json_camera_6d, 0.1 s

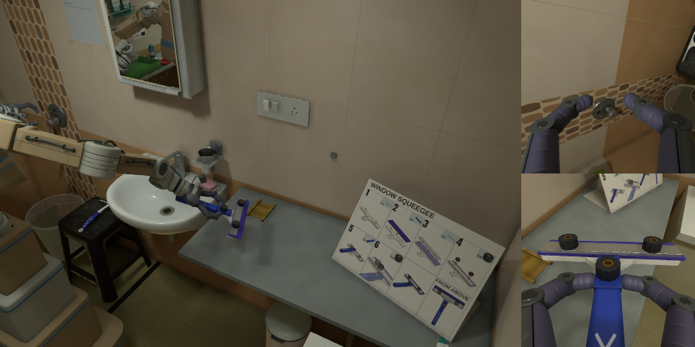R -130 130 1362, 82 51 27, -8 57 -82, 23, tips 0 -20 130, 0 20 131. L -996 -250 1760, 29 -2 96, -10 99 5, 35, tips 0 26 146, 0 -26 147. Base. Camera 1076, -1 -82 -57
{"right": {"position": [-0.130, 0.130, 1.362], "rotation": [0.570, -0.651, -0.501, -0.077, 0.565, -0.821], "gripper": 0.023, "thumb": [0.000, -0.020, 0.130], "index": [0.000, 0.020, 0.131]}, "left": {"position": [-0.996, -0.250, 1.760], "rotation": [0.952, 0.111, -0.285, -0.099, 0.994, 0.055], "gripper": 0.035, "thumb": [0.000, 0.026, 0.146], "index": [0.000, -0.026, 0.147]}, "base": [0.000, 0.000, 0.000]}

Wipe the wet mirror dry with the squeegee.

{"right": {"position": [-0.130, 0.128, 1.361], "rotation": [0.567, -0.652, -0.503, -0.077, 0.566, -0.820], "gripper": 0.009, "thumb": [0.000, 0.000, 0.117], "index": [0.000, -0.011, 0.109]}, "left": {"position": [-0.996, -0.250, 1.759], "rotation": [0.952, 0.110, -0.286, -0.099, 0.994, 0.054], "gripper": 0.035, "thumb": [0.000, 0.026, 0.146], "index": [0.000, -0.026, 0.147]}, "base": [0.000, 0.000, 0.000]}
